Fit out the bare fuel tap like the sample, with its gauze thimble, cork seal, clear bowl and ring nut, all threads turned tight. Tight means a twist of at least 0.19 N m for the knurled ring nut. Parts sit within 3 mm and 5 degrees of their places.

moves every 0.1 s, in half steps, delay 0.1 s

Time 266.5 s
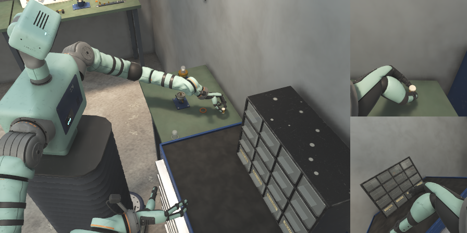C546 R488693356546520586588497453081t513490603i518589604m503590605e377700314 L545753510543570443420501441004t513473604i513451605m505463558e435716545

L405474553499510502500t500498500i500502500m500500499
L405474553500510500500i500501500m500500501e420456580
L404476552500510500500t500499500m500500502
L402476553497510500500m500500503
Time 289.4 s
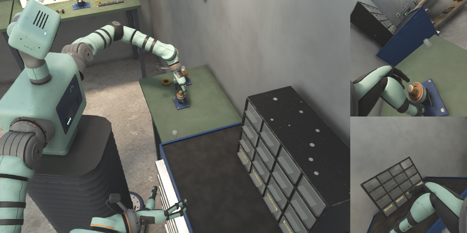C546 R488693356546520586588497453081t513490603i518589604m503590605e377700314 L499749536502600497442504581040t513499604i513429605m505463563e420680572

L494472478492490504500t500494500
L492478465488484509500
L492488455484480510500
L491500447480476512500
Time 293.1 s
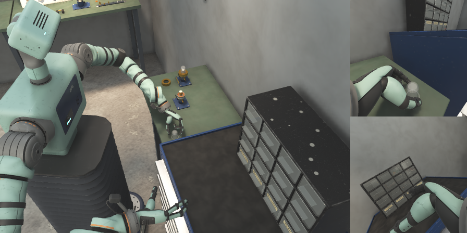C546 R488693356546520586588497453081t513490603i518589604m503590605e377700314 L490761477494574433400500508022t513485605i513436605m505463563e421710560

Lt500496500i500504500
Li500504500
Li500503500m500500499
Lt500494499i501507499m500500498
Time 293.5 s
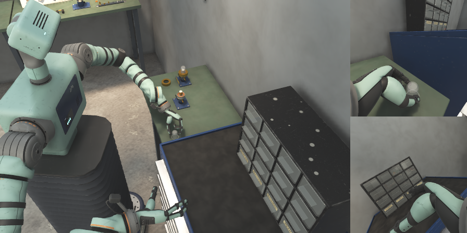C546 R488693356546520586588497453081t513490603i518589604m503590605e377700314 L490761477494574433400500508015t513480604i513441605m505463562e421710560

Lt500490498i501510498m500500497
L499492502m500500497
L499486502500498500500t501490498i501510498m500500497
L500476510500494500500m500500497
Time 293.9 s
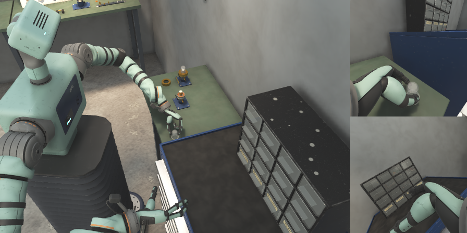C546 R488693356546520586588497453081t513490603i518589604m503590605e377700314 L490761477494574433400500508013t513479604i513443605m505463559e421710560

L500468526500488500500t501491498i501509498
L501460544498482499500t501493498i501507498m500500497
L503454561498476499500t501495499i500505499
L507454579500470500500t501496499i500503499
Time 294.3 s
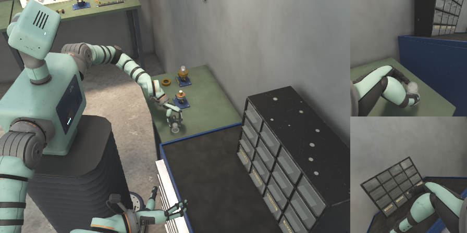C546 R488693356546520586588497453081t513490603i518589604m503590605e377700314 L492752486504574433400500494013t513479604i513443605m505463556e414707564

L508458593500466500500
L508462600500466500500t500497499m500500501
L509462601500464500500t500495499i500505499
L509462601500464500500t500492499i501508499
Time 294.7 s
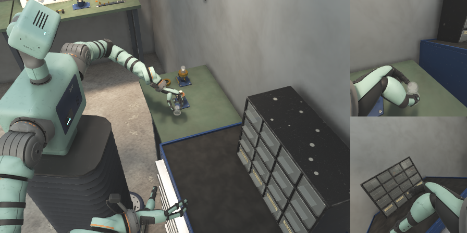C546 R488693356546520586588497453081t513490603i518589604m503590605e377700314 L494743507521574436405500469014t513479604i513442605m505463556e403700570

L509462601500464500500t501490498i502510498m500499499
L509468596501464498500m500499498
L507480585501466498500t501492499i501509498
L505492568500470500500t500494499i500506498e478506498
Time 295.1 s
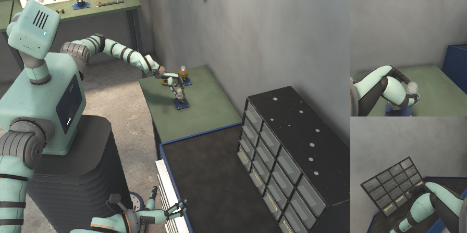C546 R488693356546520586588497453081t513490603i518589604m503590605e377700314 L497737526535574442415500448013t513478604i513443605m505462555e397696573

L505500549500474500500t501496499i500505499e487514495
L502506530500480500500t500497499i500504499m500501502
L500508513500488500500i500503500m500501503
L500506503t500497500m500501503
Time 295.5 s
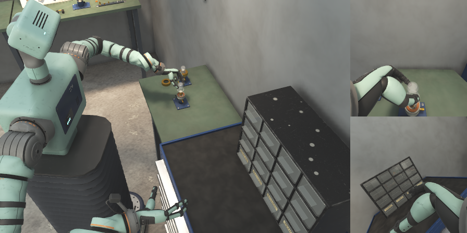C546 R488693356546520586588497453081t513490603i518589604m503590605e377700314 L498738536545573449425499433014t513479604i512442605m505463556e393700571

L498502499501498498500m500500503
hold
hold
Lt501498499i501503499m500500501
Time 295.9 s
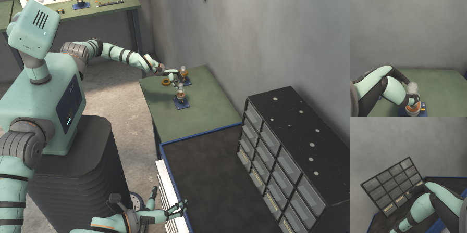C546 R488693356546520586588497453081t513490603i518589604m503590605e377700314 L498739536546573450426500433014t513479605i512442606m505463558e392701571

L499498502i500502499m500500501
L497502500m500500502
L497510500501500498500t500498500
L497518500t500494499i501506499m500500501
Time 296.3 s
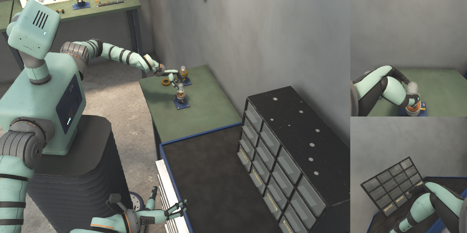C546 R488693356546520586588497453081t513490603i518589604m503590605e377700314 L498741536546574450426501433014t513480604i512442605m506464560e392702570

L498522499500500497500t500490498i501510498m500500498
L498520499t500490498i501511498
L497514500t500491498i501509498m500500497
L497506500t500493499i501507499m500500497
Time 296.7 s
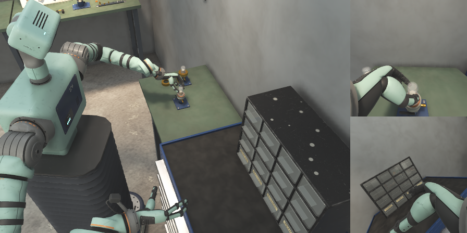C546 R488693356546520586588497453081t513490603i518589604m503590605e377700314 L498745536547573450426502433013t513479604i512443605m506464558e391706568

L497502500t500495499i501505499
Lt501496499i501504499m500499499
Lt501497499i501503499
Lt500497500i500502500m500500502
Lt500498500m500500503
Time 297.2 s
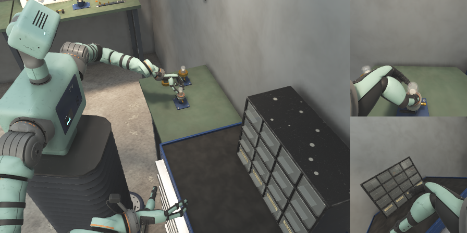C546 R488693356546520586588497453081t513490603i518589604m503590605e377700314 L498746536547573450426502433014t513480605i513442605m506463557e391707568

Lt500499500i500501500m500500501
L500496500500496500500t500500499i500501500m500500499
Lt500501500i500499500
L497496500t500501500i500498500
L495494503t500502500i500497500m500500499
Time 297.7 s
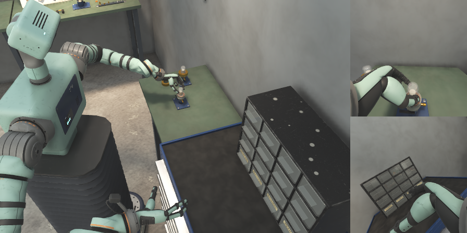C546 R488693356546520586588497453081t513490603i518589604m503590605e377700314 L498746536548573451427501432016t513481604i513442606m506463557e391707567

L493488505t500503500i500497500
L490480510503498502500t500508500i500492500m500500502
L486472517505496507500t500513500i500487500m500500504
L482474526506492512500t500517500i500483500m500500505
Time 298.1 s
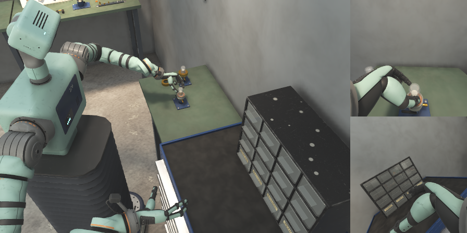C546 R488693356546520586588497453081t513490603i518589604m503590605e377700314 L497743538547574453428501431024t513486605i513436606m506463557e390704569

L478478538511486519500t500516500i500484500
L475492549514484524500t500511500m500500503
L473506557516482525500i500495499e506456518
L471514563516480525500
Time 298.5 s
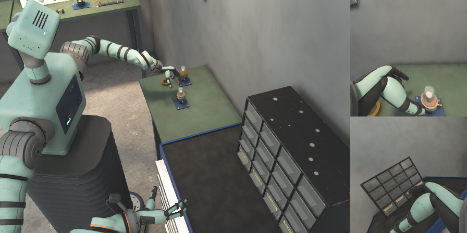C546 R488693356546520586588497453081t513490603i518589604m503590605e377700314 L492741547540584464436497424050t513503605i512418606m506463562e390694573

L471516563517480526500
L471518566518480529500
L471518566516482528500
L472518562517482526500
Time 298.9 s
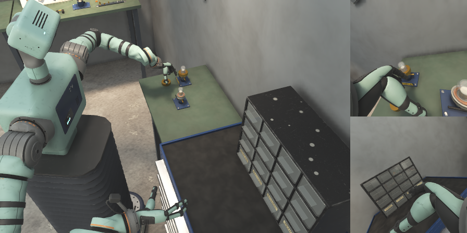C546 R488693356546520586588497453081t513490603i518589604m503590605e377700314 L485746563525595480449496414052t513504605i513417605m506463562e393688575

L474520559517480526500
L478520551517482526500
L483522538514484524500
L490520523511486519500
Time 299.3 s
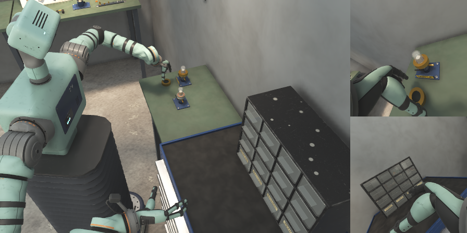C546 R488693356546520586588497453081t513490603i518589604m503590605e377700314 L480751575508600495462498408052t513504605i513417605m506463562e398688575

L494514511509492512500
L498506503505496507500
hold
hold
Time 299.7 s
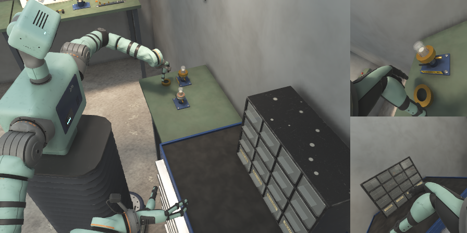C546 R488693356546520586588497453081t513490603i518589604m503590605e377700314 L479754578500600500467500406052t513504605i513417605m506463562e401690574

hold
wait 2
Lt500501500i502498500m499499510
Lt500504499i505496499m498488529
Lt500505499i506495500m499469540
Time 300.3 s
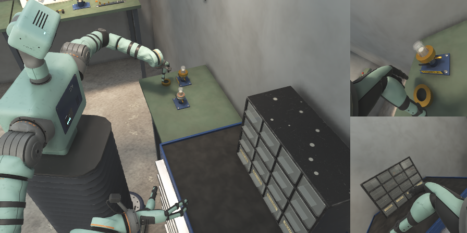C546 R488693356546520586588497453081t513490603i518589604m503590605e377700314 L479754578500600500467500406053t513505605i513416605m505464568e401690574

Lt500505499i506496499m500451532
Lm501462515
Lm501476502
Lm501489499
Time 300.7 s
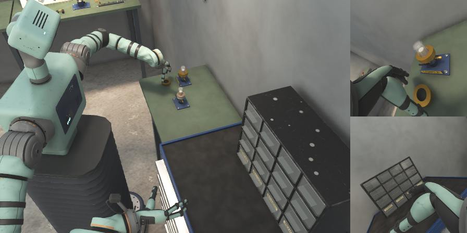C546 R488693356546520586588497453081t513490603i518589604m503590605e377700314 L479754578500600500467500406081t513510603i520411604m505419606e401690574

hold
hold
L497504500t500491501i500509501m500507500
L497514500m500512500
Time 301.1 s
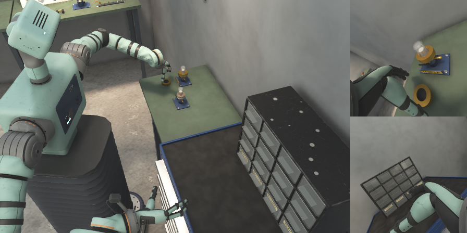C546 R488693356546520586588497453081t513490603i518589604m503590605e377700314 L479754578500600500467500406081t513510603i520411604m505411605e401690574

L498526499i500508501m500512500
L500536500t500495500i500506500m500505500
L500534500t500498500i500502500
L497528500t500494500i500504500m500502500
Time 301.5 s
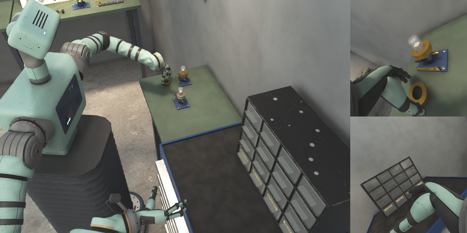C546 R488693356546520586588497453081t513490603i518589604m503590605e377700314 L479761578500600500467500406065t513500604i520422605m505423605e401696572

L497518500t500497500i500502500m500501500
L497508500t500496500i500503500m500502500
Lt500499500i500501500
Lt500501500
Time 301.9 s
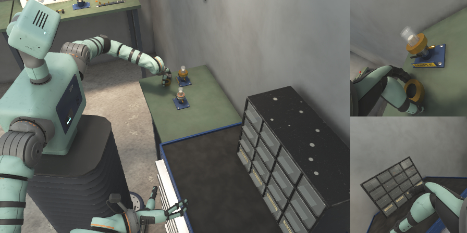C546 R488693356546520586588497453081t513490603i518589604m503590605e377700314 L479765578500600500467500406059t513496604i520425605m505424605e401698572

Lt500501500i500499500
hold
Lt500497500i500504500m500503500
Lt500495500i500506500m500505500
Lt500495500i500506500m500505500
Lt500495500i500506500m500505500
Lt500495500i500505500m500505500
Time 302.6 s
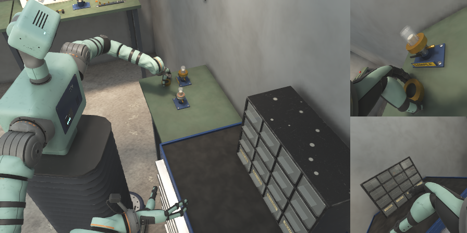C546 R488693356546520586588497453081t513490603i518589604m503590605e377700314 L479765578500600500467500406050t513493604i520431605m505430605e401698572

Lt499500500i500501500m500505500
Lt500493500i499503500m500502500
Lt501485499i499506500m500505499
Lt502478497i499509499m500507498
L498490499m500508498
L498478499t501479497i499511499m500510498
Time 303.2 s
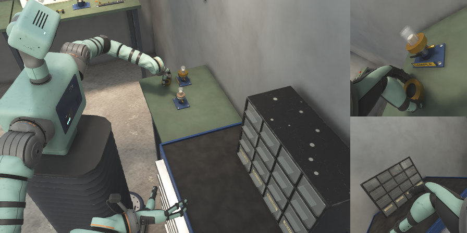C546 R488693356546520586588497453081t513490603i518589604m503590605e377700314 L479765578500600500467500406046t513490604i520432605m505431605e401698572

L500460497t501480497
L502442494500502500500e502462514
L509432479500504500500e510460513
L518428461500506500500
